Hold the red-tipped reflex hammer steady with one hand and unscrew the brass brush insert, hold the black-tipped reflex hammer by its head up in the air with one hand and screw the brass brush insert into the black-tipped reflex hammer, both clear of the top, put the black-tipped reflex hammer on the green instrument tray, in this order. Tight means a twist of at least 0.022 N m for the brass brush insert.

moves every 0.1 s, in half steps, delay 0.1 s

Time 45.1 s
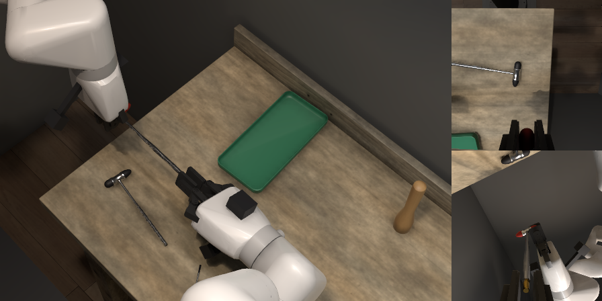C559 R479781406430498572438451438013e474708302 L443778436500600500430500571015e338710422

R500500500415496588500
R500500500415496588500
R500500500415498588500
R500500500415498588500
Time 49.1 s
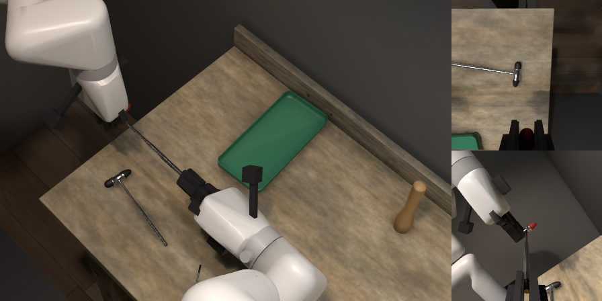C559 R479781406430498572563544563005e475708302 L443778435500600500430500572015e338710422

R503500499584502414500
R501500498585504412500
R501500498567502430500
R501500498536502462500
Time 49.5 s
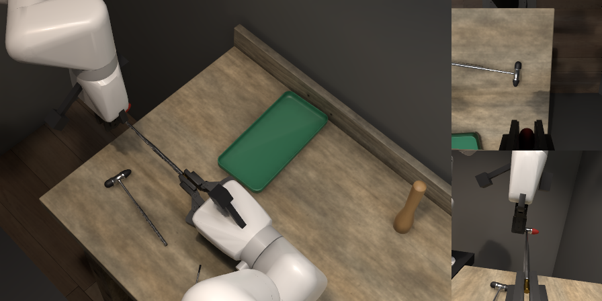C559 R479781406430498572570475567005e475709302 L443778435500600500430500571015e338710422

R503500499512500488500
hold
hold
R503500499499500502510
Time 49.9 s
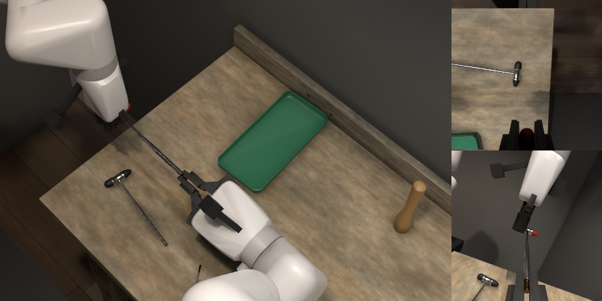C559 R479781406430498572567461564005e475709302 L443778435500600500430500571015e338710422

R503500499499500502507
hold
hold
R497500501493500505500
R497500501466498533500
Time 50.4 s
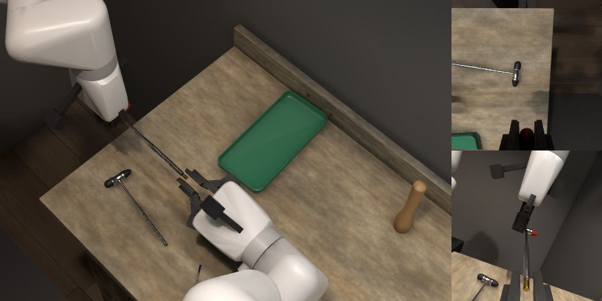C559 R480781406430497572567461564013e475709302 L443779436500600500430500571015e337710422

R497500501438498563500
R500500500420498581500
R500500500416498586500
R500500500415498588500
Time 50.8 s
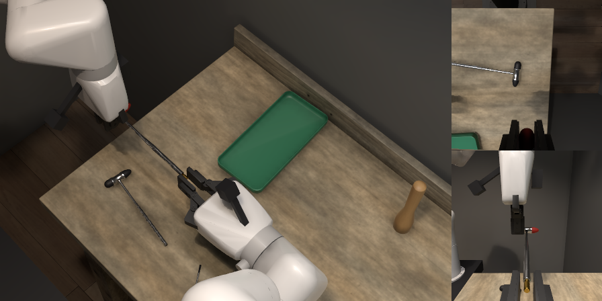C559 R480781406430498572571510570013e475708302 L443778436500600500430500571015e338710422

R500500500415498588500
R500500500415498588500
R500500500415498588500
R500500500415498588500
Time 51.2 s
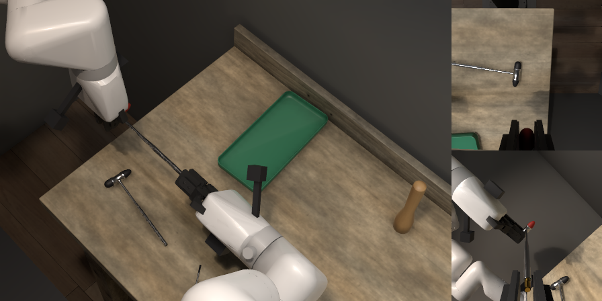C559 R480781406430498572535586536013e474708302 L443778436500600500430500571015e338710422

R500500500415498588500
R500500500415498588500
R500500500415498588500
R500500500418498587500
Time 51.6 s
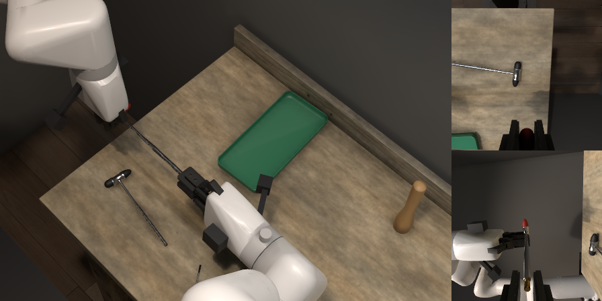C559 R480781406430498572477595480013e474708302 L443778436500600500430500571015e338710422

R500500500415498588500
R500500500415496588500
R500500500415496588500
R499500502415498588500
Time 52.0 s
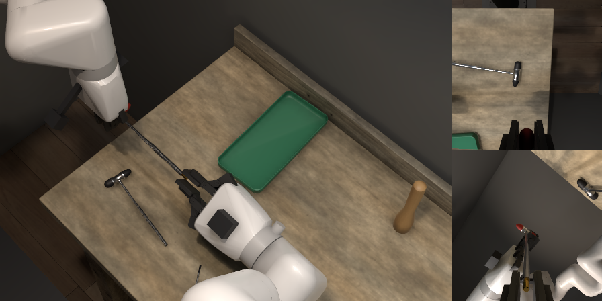C559 R480781406430498572438551441013e475708302 L443778436500600500430500571015e338710422

R497500501414498589500
R498500499414498589500
R500500500415496588500
R500500500415496588500
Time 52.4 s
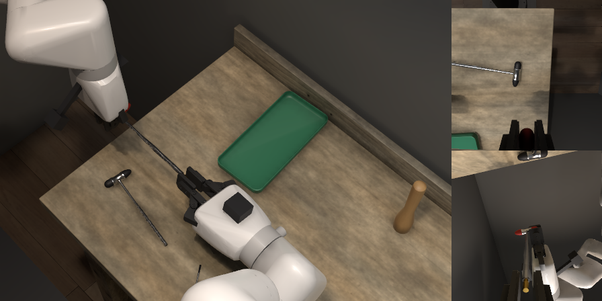C559 R479781406430498572432470433013e475708302 L443778436500600500430500571015e338710422

R501498503416498586500
R500500500415498588500
R500500500415498588500
R500502500415496588500
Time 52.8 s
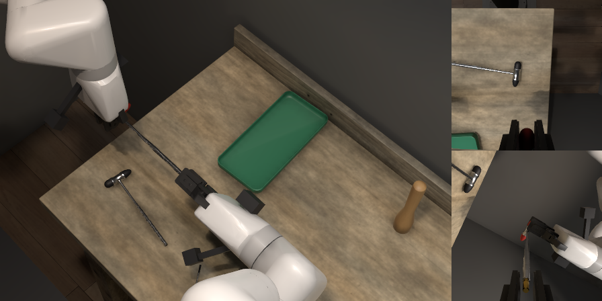C559 R479781406430498572471409469013e474708302 L443778436500600500430500571015e338710422

R500500500415496588500
R500500500414498589500
R498500499419498583500
R497500501447498554500
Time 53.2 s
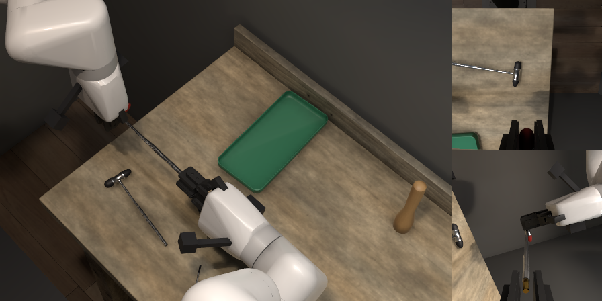C559 R480781406430498572530408526013e475709302 L443778436500600500430500571015e338710422

hold
R500500500496500505500
R500500500500500500487
hold
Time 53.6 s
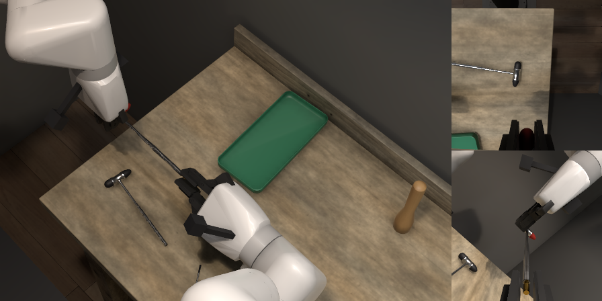C559 R479781406430498572550426546013e475709302 L443778436500600500430500571015e338710422

hold
hold
R500500500505500494500
R500500500532502467500
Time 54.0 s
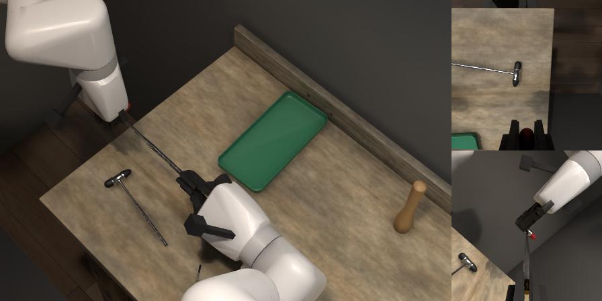C559 R479781406430498572549426546004e475709302 L443778436500600500430500571015e337710422

R501500498562502437500
R501500498580502419500
R500500500585502412500
R502500501586502411500
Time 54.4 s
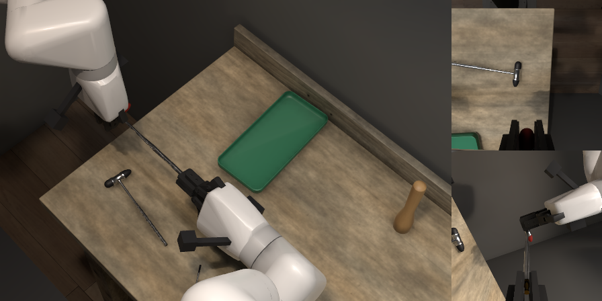C559 R479781406430498572512401508004e475709302 L443778435500600500430500571015e337710422

R500500500586502411500
R501500498584502414500
R501500498584504414500
R501500498585504412500
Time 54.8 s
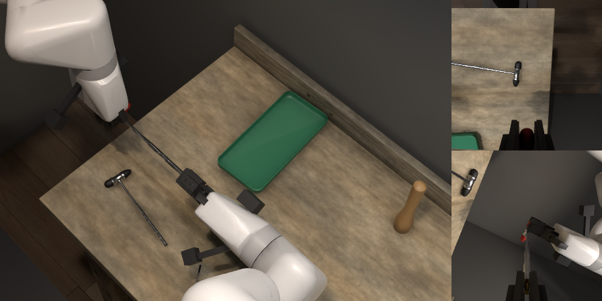C559 R479781406430498571462417460004e475709302 L443778436500600500430500571015e337710422

R501500498586504411500
R503500499585502412500
R502500501586502411500
R502500501585502412500
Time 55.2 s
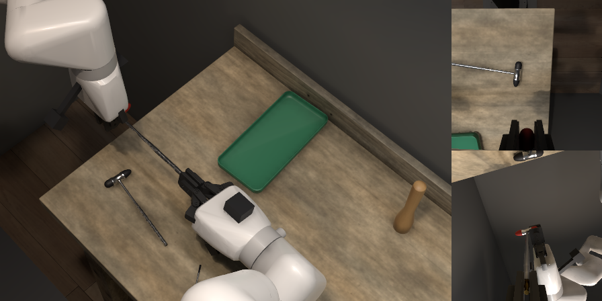C559 R479781406430497572429485431004e475708302 L443778435500600500430500572015e337710422

R501500498586504411500
R501500498585504412500
R501500498585502412500
R503500499585502412500
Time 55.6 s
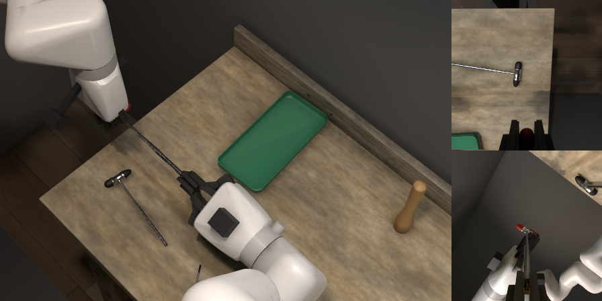C559 R479781406430498572444564447004e475709302 L443778435500600500430500572015e337710422

R501500498586502411500
R501500498585504412500
R501500498585504412500
R501500498585502412500
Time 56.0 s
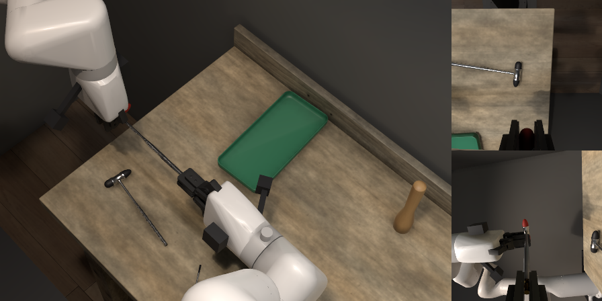C559 R479781406430498572495600499004e475709302 L443778435500600500430500572015e337710422

R501500498585502412500
R503500499585502412500
R503502499585502412500
R504502497588504411500
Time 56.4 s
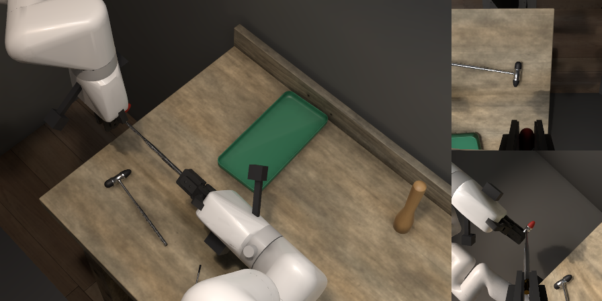C559 R479781406430498571549571550004e475708302 L443779435500600500430500572015e337710422

R504500497585504412500
R502500496585504412500
R503500499578502418500
R500500500553500446500
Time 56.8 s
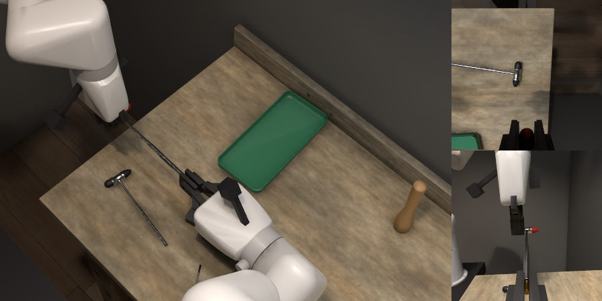C559 R480781405431498572572494569004e474708302 L443779436500600500430500571015e338710422

hold
R500500500504500495500
hold
hold
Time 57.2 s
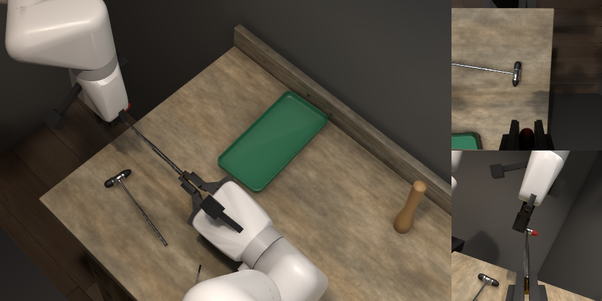C559 R480781405430498572567461564004e475709302 L443778436500600500430500571015e337710422

R509500491
R519500480
R527502473
R527502473
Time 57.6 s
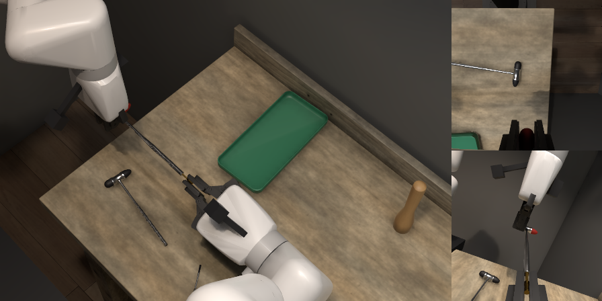C559 R483781402430498572567462564004e475708301 L443778436500600500430500571015e337710422

R527502471
R527500471
R524500474
R521500479
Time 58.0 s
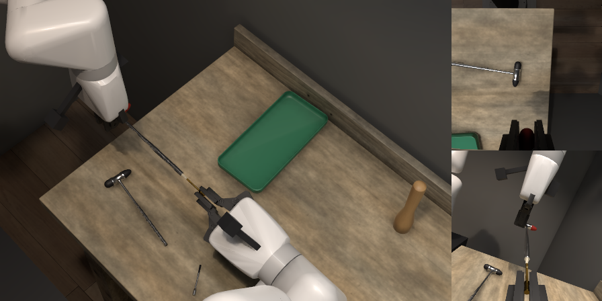C559 R487782397430498572567462564005e476708301 L443778436500600500430500571015e337710422

R512500488
R504500495
hold
hold
L498518504
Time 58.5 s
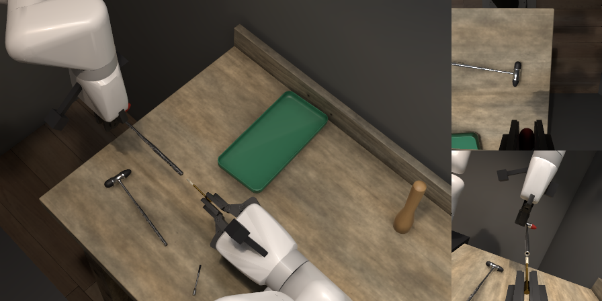C559 R490782395430498572567462564005e476709300 L443778436500600500430500571015e337710422

R500500500 L499540511500498500500
L503570521500494500500
L513582533499490497500
L518596540500486500500
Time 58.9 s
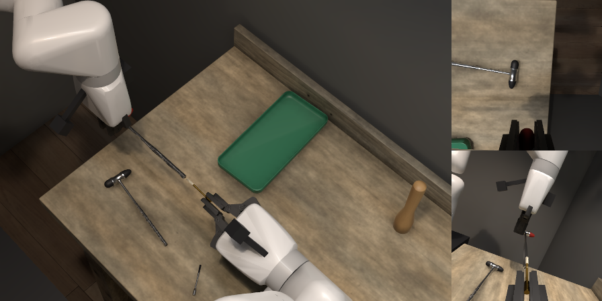C559 R490782395430498572567462564005e476709300 L444787438499600500428500570015e339709422

L522598542501484498500
L519594534501486498500
R500500500 L514586527499490497500
L508570515499494497500
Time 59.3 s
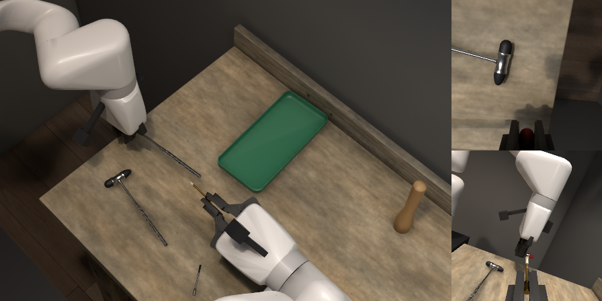C559 R490782395430498572567462564005e476709300 L448808446499600500421500562015e353708417

L502556505
L501538503
L499526502
hold
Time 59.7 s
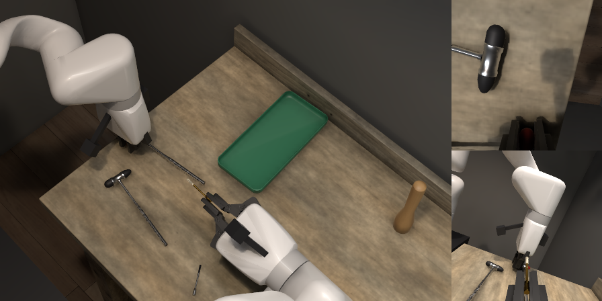C559 R490782395430498572567462564005e476709300 L448817447500600500421500561015e359708416

hold
L500500500
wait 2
L500500500502500501517
hold
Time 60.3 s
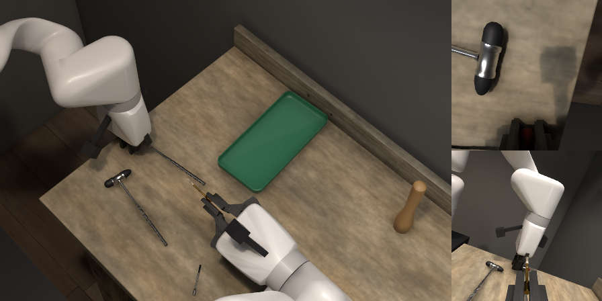C559 R490782395430498572567462564005e476709300 L448817447500600500421500561015e359708416

L500500500500500500500
hold
hold
hold
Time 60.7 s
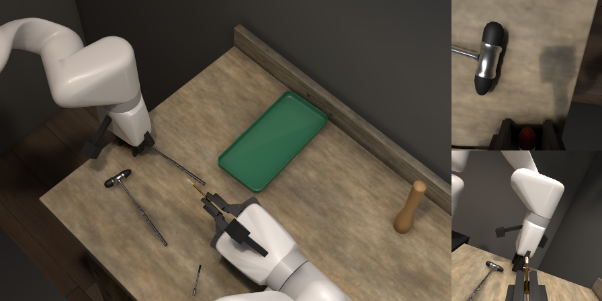C559 R490782395430498572567462564005e476709300 L448817447500600500421500561032e359708416

L500484500
L499466497500500500505
L496442489500504500500
L488440474500510500506
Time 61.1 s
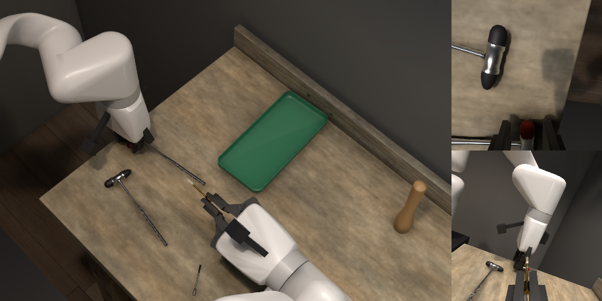C559 R490782395430498572567462564005e476709300 L448813447500600500421500561034e357708416

L481450448500520500500
L468474424500528500500
L463492415501532503500e444508524
R500500500 L466496423500530500500
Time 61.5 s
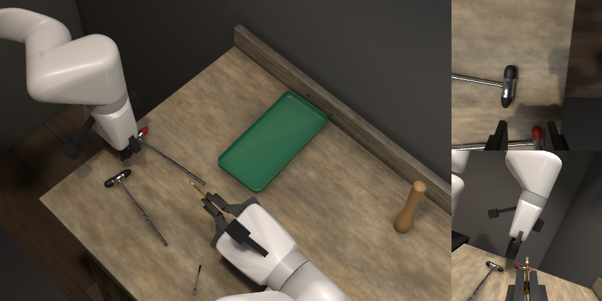C559 R490782395430498572567462564005e476709300 L443805435501600500431500572038e345708420

L474500443499522502503
L482502460499516502500
L493500479
hold
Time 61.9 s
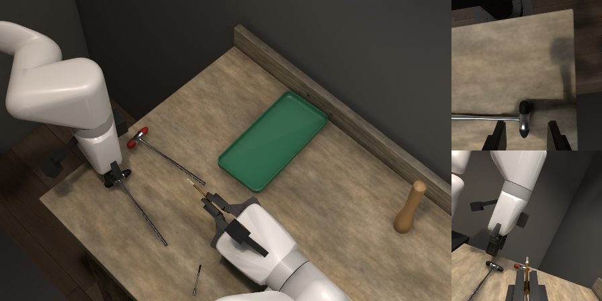C559 R490782395430498572567462564005e476709300 L439805425500600500442500581041e338710423

hold
L500502500500500500500
hold
L499500502
L500506500500500500497
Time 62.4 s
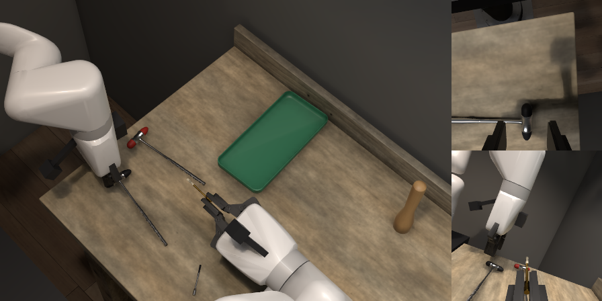C559 R490782395430498572567462564005e476709300 L439805424500600500442500581041e337710423

L502520501
L500534500
L500540500
L500536500
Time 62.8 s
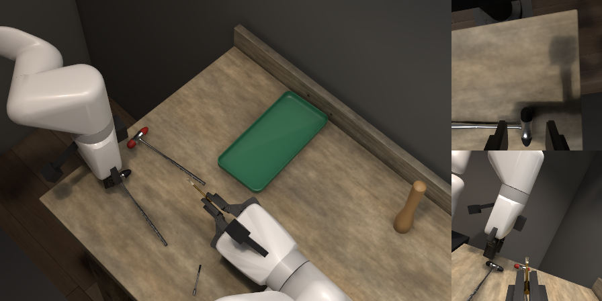C559 R490782395430498572567462564005e476709300 L439808425500600500442500581038e339709422

L500534500
L502526501500500500497
L500524500500500500500
L500518500
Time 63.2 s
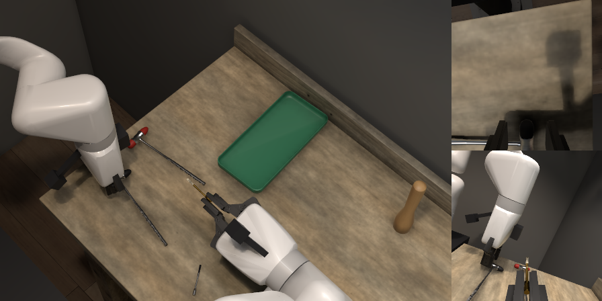C559 R490782395430498572567462564005e476709300 L439816425499600500442499581035e344708421

hold
L500502500
hold
L500500500500500500465
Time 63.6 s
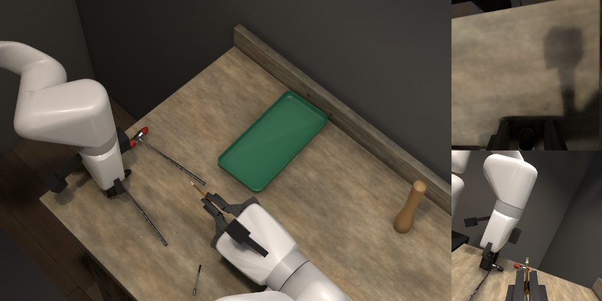C559 R490782395430498572567462564005e476709300 L439817425500600500442500581035e344708421

L500500500
hold
hold
hold
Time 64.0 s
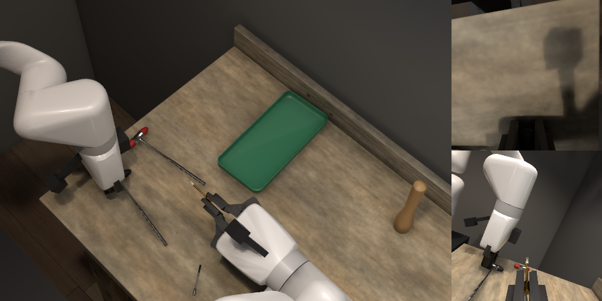C559 R490782395430498572567462564005e476709300 L439817425499600500442500581015e344708421

hold
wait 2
L500482500
L500464500
L504444506499498497500
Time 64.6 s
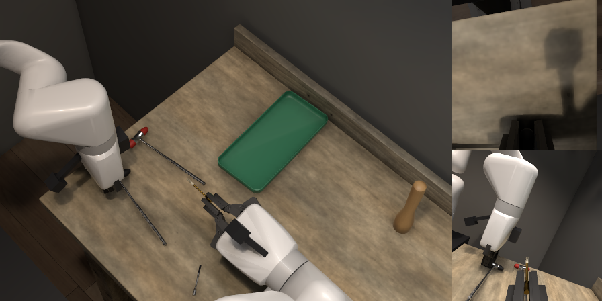C559 R490782395430498572567462564005e476709300 L439815425500600500442500581015e344708421

L501436512500496500500
L506420525500492500500
L508410535499488502500
L508404544499484502500
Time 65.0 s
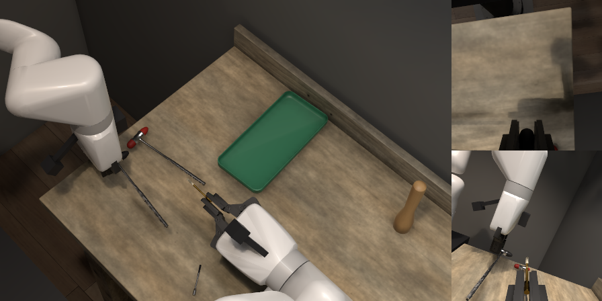C559 R490782395430498572567462564005e476709300 L439802428501600500439500579015e337710423

L506406543499484502500
L508416533502488501500
L512430521502490501500
L514450507499494502500
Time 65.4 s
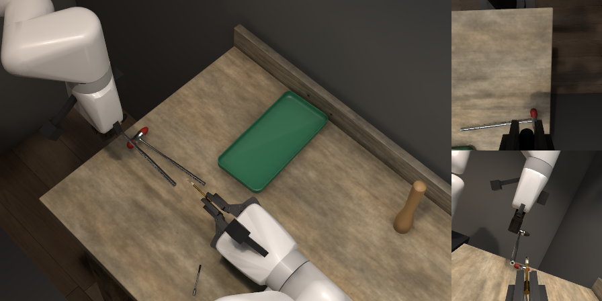C559 R490782395430498572567462564005e476709300 L441783436501600500431500572015e335710422

L514466498499496502500
L509482495
hold
hold
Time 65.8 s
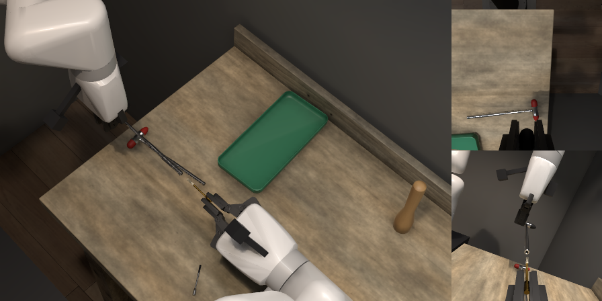C559 R490782395430498572567462564005e476709300 L443778435500600500430500571015e337709422

hold
R496498503
R495498506
R492498507
R493498505
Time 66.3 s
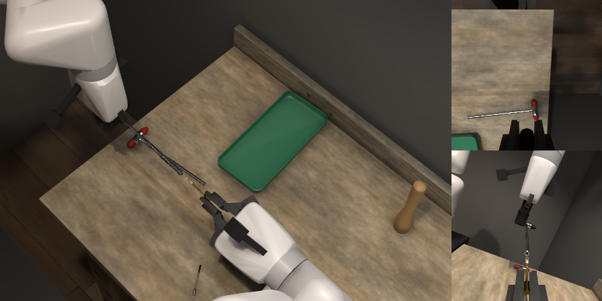C559 R489781396430498572567462564005e476709300 L443778435500600500430500571015e337709422

R493498505
R493498505
R495500506
R496500505
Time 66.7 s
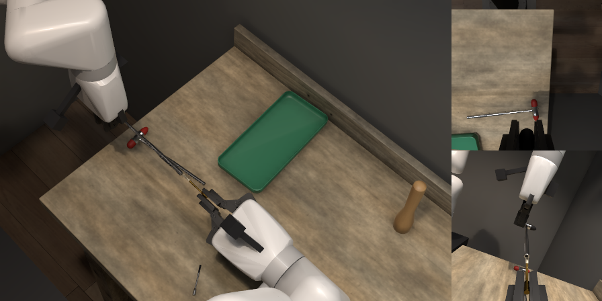C559 R488781397430498572567462564005e476708300 L443778435500600500430500571015e337709422

R496500505
R496500503
hold
L501500498
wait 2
R498500499
R501500498
hold
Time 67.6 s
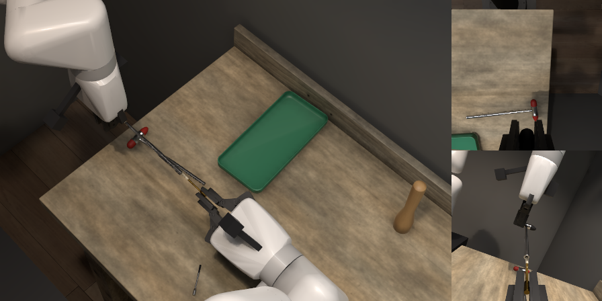C559 R487781398430498572567462564005e476708300 L443778435500600500430500571015e337709422

R500500500
hold
R498498499
hold
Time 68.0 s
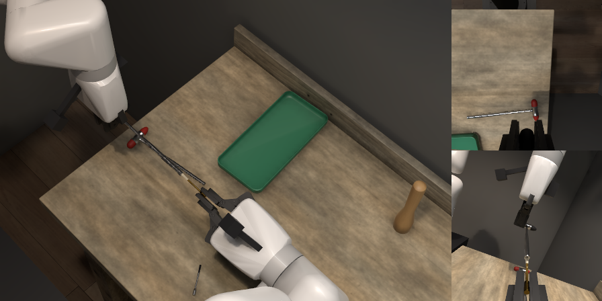C559 R487781397430498572567462564005e476708300 L443778435500600500430500571015e337709422

R498500499
R499500502
R498500504
R498500504
hold
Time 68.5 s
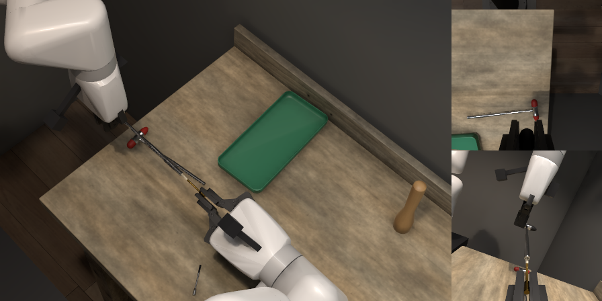C559 R487781398430498572567462564005e475708300 L443778435500600500430500571015e337709422

hold
R492500507
R483500516
R477500524
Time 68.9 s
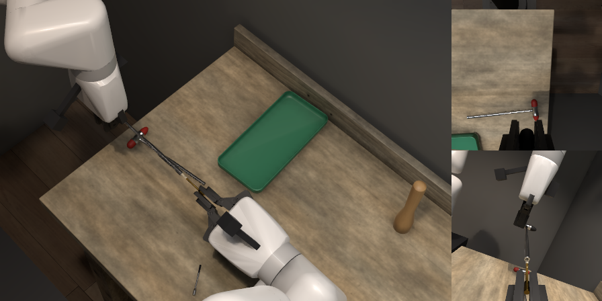C559 R486781399430498572567462564005e475708300 L443778435500600500430500571015e337709422

R480500523500500500500
R478500523
R478500523
R482500518
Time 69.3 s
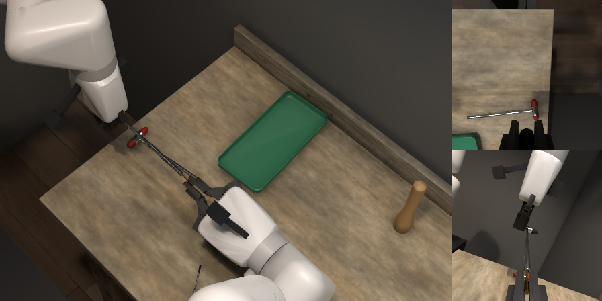C559 R481781404430498571566462564005e475708302 L443778435500600500430500571015e337709422

R487500514
R491500509
R495500506495500506500
R496500503468500533500
